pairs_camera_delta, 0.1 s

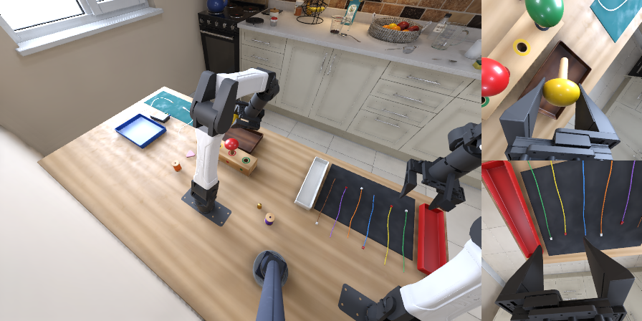R 550 127 550, 2 62 78, -86 -39 33, 75. L -32 -172 768, -37 35 86, 9 -91 41, 58. Camera 638, 0 -61 -79

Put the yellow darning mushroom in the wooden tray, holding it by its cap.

R: position x=+0 y=+0 z=+0 | L: position x=+13 y=-3 z=+20 rotation rx=-5.1 ry=+3.9 rz=+13.2 grip=-2
